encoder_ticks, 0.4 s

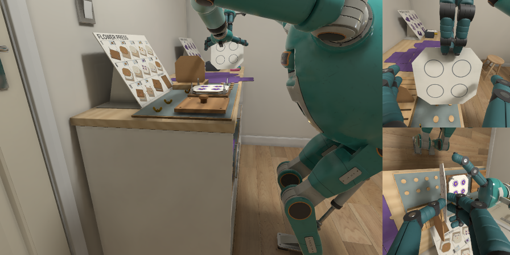R joints 145 106 -93 117 137 -82 -47, 396 -240 1042, -1 50 -87, 0 87 50, 0, tips 0 -9 145, 12 8 146, -12 7 146. L joints 128 48 -89 114 -66 7 -103, 403 -199 1003, -6 -94 -35, -100 5 2, 126, tips 0 92 135, 12 -90 136, -12 -90 136. Torso joints 365. Base. Camera 295 923 1016, 23 -91 -34, -97 -23 -4
3703,3258,985,3383,3605,1119,1509,0,0,-9,145,12,8,146,-12,7,146,3504,2590,1033,3343,1296,2132,881,126,0,92,135,12,-90,136,-12,-90,136,365,0,0,2048

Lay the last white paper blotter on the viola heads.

3703,3257,985,3383,3605,1119,1509,0,0,-7,145,12,6,146,-12,5,145,3650,2527,856,3341,1323,1964,958,126,0,91,135,12,-90,136,-12,-90,136,365,0,0,2048
